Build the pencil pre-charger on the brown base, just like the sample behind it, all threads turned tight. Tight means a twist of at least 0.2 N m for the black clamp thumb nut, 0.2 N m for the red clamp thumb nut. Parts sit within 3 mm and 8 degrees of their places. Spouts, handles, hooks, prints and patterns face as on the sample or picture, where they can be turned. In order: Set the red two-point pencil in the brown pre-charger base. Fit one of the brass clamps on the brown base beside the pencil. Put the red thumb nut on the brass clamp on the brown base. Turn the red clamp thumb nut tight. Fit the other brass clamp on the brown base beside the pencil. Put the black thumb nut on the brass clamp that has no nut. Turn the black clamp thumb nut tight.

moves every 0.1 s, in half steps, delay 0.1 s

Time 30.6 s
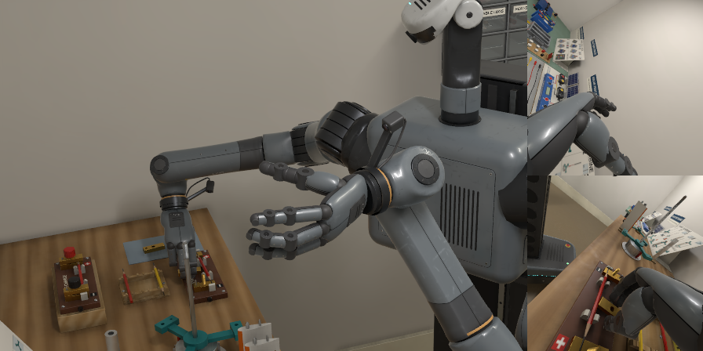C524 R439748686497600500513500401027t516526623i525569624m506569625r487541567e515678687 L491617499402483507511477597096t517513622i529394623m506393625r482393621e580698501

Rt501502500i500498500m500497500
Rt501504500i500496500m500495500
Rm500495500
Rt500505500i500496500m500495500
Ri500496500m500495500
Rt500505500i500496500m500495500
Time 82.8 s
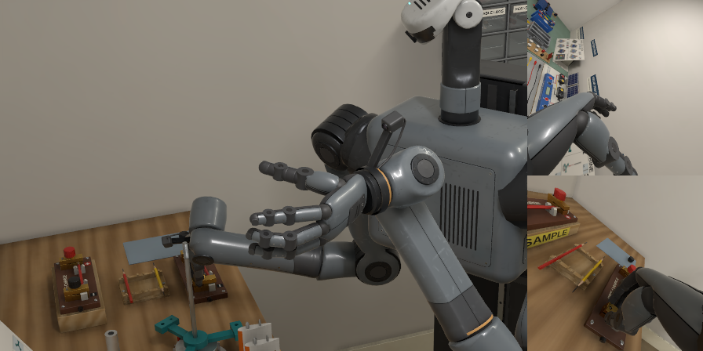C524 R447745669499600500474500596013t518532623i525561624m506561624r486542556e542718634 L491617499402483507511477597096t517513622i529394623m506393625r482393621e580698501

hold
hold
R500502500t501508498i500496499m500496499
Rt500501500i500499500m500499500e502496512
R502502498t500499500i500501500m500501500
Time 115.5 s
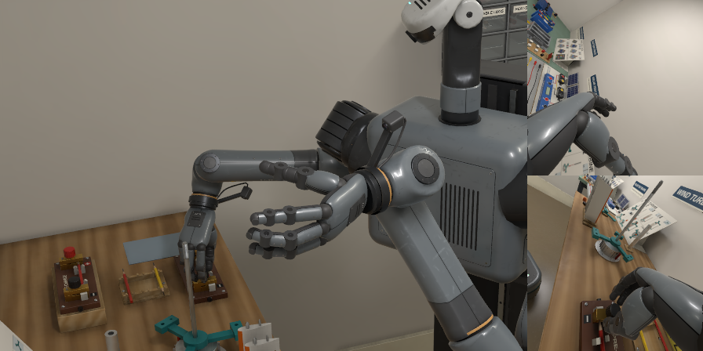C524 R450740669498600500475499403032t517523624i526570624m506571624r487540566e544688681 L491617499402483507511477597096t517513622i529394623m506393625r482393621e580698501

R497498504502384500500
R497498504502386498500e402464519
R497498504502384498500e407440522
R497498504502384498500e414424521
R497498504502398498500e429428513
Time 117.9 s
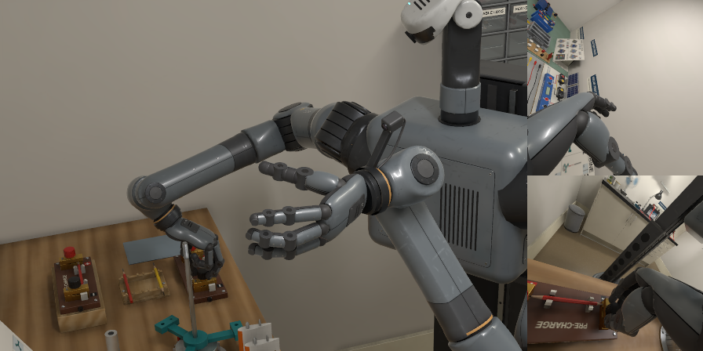C524 R449740669498600499598502482020t517527624i525563625m506562625r487540566e507668689 L491617499402483507511477597096t517513622i529394623m506393625r482393621e580698501

Ri500495500m500501500
Rt501508498i500497499m500496498
Rt502524492i499490496m500488495r500500498
Rt504537484i499483492m500482491r500500497
R500498500t504537483i499482492m500482491r500500497
R500498500500514500500t503529488i499486494m500485493r500500497
R500498498500540500500t503527490i499487496m500486494r500500497
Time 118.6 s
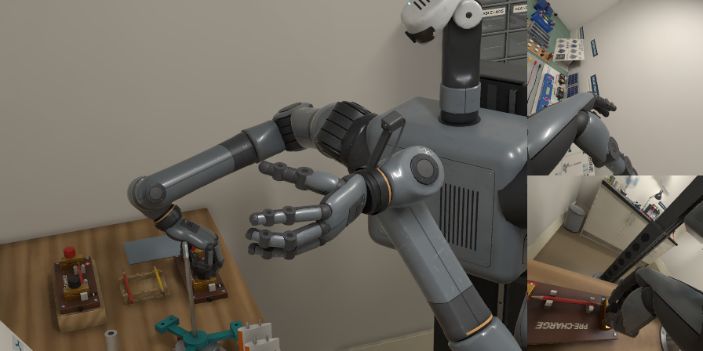C524 R449741669498600499598502481014t517530623i525560624m506561624r487540564e507668689 L491617500402483507511477597096t517513622i529394623m506393625r482393621e580698501

R500498498500570502500r500500497e530512505
R500498498500596502500t504529489i499486495m500485493r500500497
R500498498500610500500t505533486i499484493m500482491
R498498498498616500500t505536483i499482492m500481490r500501498
R498498498498616502500t506538481i498481491m500480489r500501498e598556483
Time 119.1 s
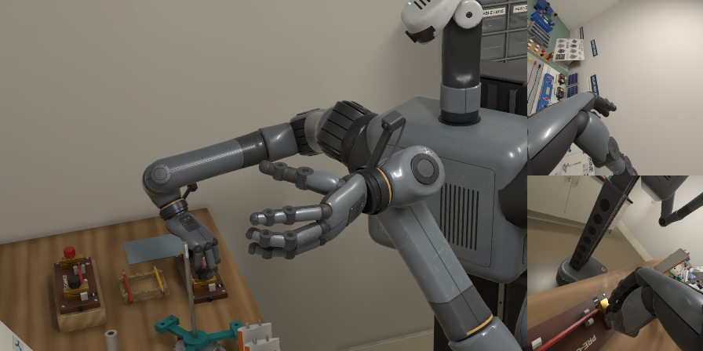C524 R449741669498600500562501422014t516531623i525560624m506561624r487540559e517673690 L491617500402483507511477597096t517513622i529394623m506393625r482393621e580698501

R496496497500616502500e608580460
R496496497500616502500t506537482r500501499e605588440
R496496497500616502500
R496496497500616500500e595544438
R496496499500616500500
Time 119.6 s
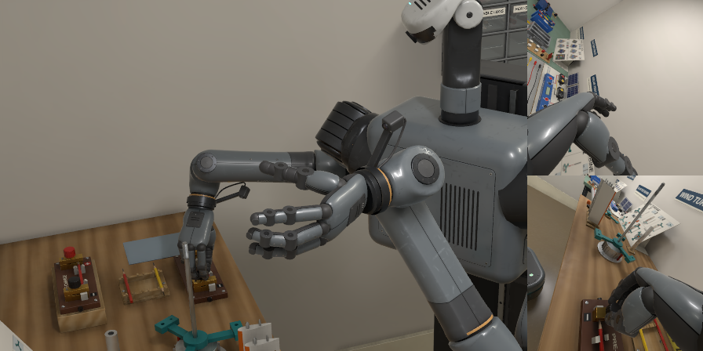C524 R450741669498600500459499409013t517531623i525560624m506561624r487542557e545690679 L491617499402483507511477597096t517513622i529394623m506393625r482393621e580698501

R496496499500614502500
R496496499500612502500
R496496499500610500500e536532429
R498496500500608498500e520514461
R498498500500606498500e503508484
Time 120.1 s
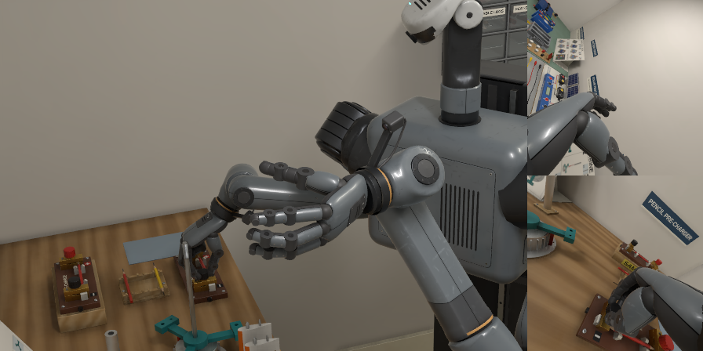C524 R450741669499600500400499492013t517531623i525560624m506561624r487542557e562700659 L491617499402483507511477597096t517513622i529394623m506393625r482393621e580698501

R500498500500608500500e481516493
R500498500500610500500e456518511
R502500500500614498500e427514537
R502500500501618496500e403510549
R504500503501618496500e391532509
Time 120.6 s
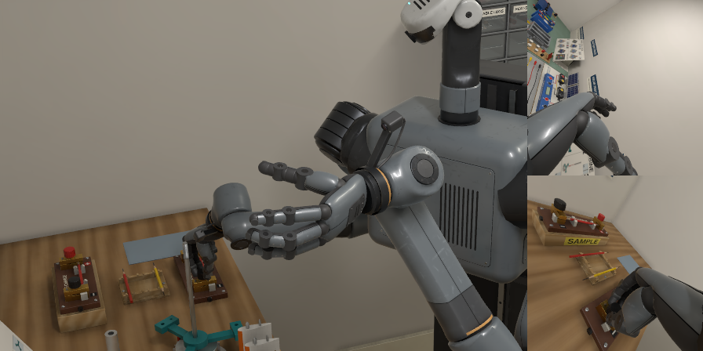C524 R449741669498600499442500581013t514531623i525559624m506562624r487542557e555704660 L491617499402483507511477597096t517513622i529394623m506393625r482393621e580698501

R501496504500612498500i499483493m500477488r500501499e394562441
R501492504500586498500e411584360
R502492502500562498500t514537482i499487494e421572319
R504492501500554498500e420540329
R506492501500554498500t518537482i499489495e413512357
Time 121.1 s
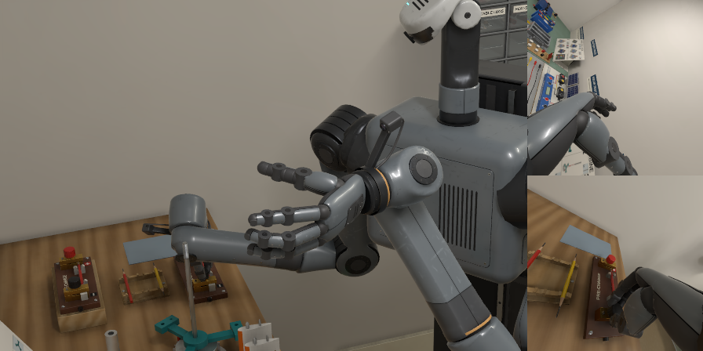C524 R448742670498600499525501597011t507532622i524555623m506563624r486543556e530719637 L490618499402484507511477597096t517513622i529394623m506393625r482393621e580698501

R506494499498554498500e411496385
R506494499500550498500t519538481m500476487e420486414
R509494497500542498500e438482442
Rt520538481e466488470
R509494495498508500500t508538481i499486494m500475489
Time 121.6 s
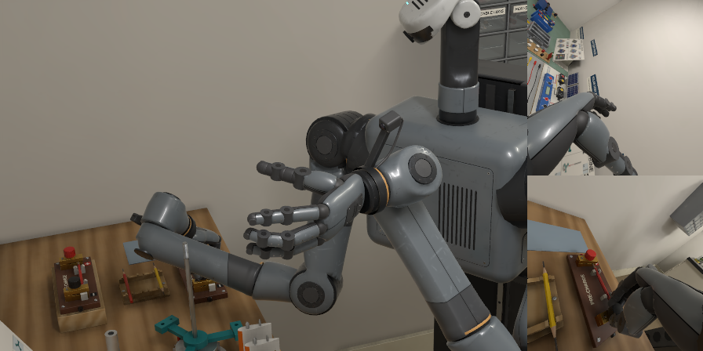C524 R449742670499600500565501576010t514533622i524554622m506564625r486543556e509719609 L490617500402484507511477597096t517513622i529394623m506393625r482393621e580698501

hold
Rt496520489i499484493
R497496483t498517491m500483491r500500501 L502502490
Rt496504498i499491496m500493495r500499503e494498489
Rt493483505i500504499m500506499r500498507 L503502492
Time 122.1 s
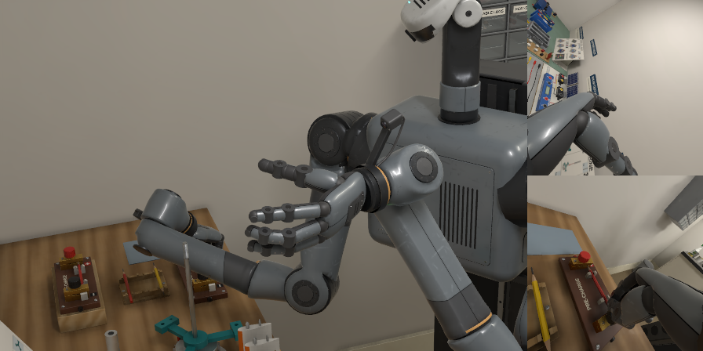C524 R450742671499600500568501573000t526552617i525558624m506556624r486543556e508718609 L490617501402484508511477597096t517513622i529394623m506393625r482393621e580698501

Rt491472507i501511500m500514500r500500507
Rt490467508m500514501r500498507
Rt488462508m500509501r500499504
R495496483498490500500t486458507
R493496481498470500500t484454506r500500501
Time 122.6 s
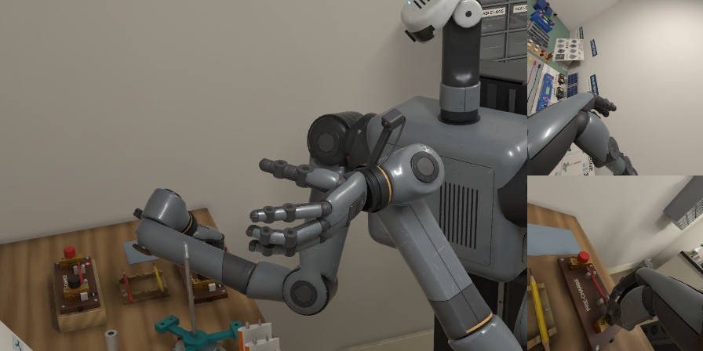C524 R451742672499600500569501573006t526548617i526570624m506571624r487540566e507718608 L491617501402483508511477597096t517513622i529394623m506393625r482393621e580698501

R492498476500444500500t482451504m500499500e566516533
R490500472500418500500t481450503e607520578
R493502468496408499500t480450503e621510602
R500506464494418497500t480452502e607496592
R504508462494438497500t479451502e580488567 L504504485
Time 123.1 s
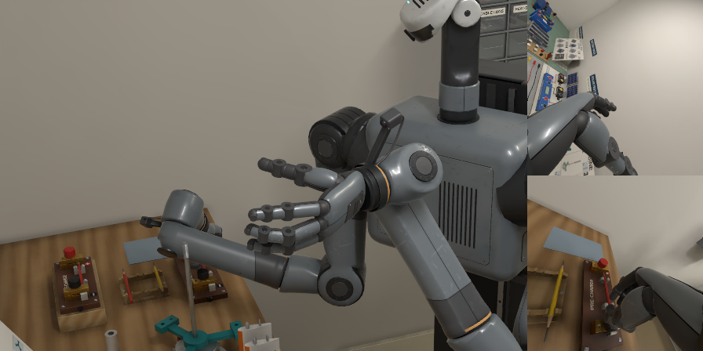C524 R449741674498600502524499597013t523541618i526570624m506570624r487540567e526721623 L490617501402484508511478597096t517513622i529394623m506393625r482393621e580698501

R508508463494464497500t478449502e545492534
L506502485
Rt479447502
hold
Rt479447502
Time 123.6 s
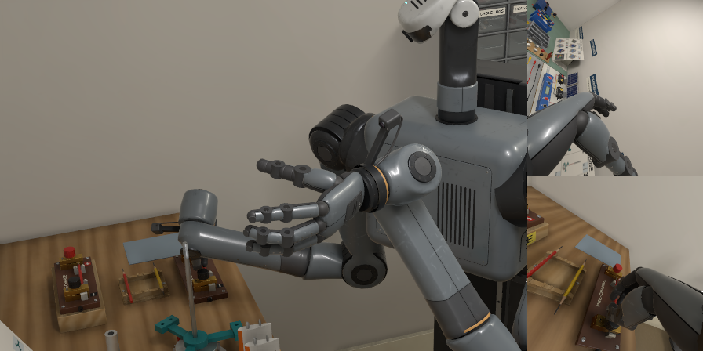C524 R448741673497600501498499600008t521546617i526570624m506570624r487540567e536720633 L490617501402484508511477597096t517513622i529394623m506393625r482393621e580698501

R515506468497496495500t480447503 L508502487
R515506470t490464506i500501500m500501500
R512504476t495473507i500499500m500499500e507496507 L506502487
R507500483t494471507i500501500m500501500e505496517
R502492490t492463508e500496522
R501488492t490458507i500501500e499496520 L503500496
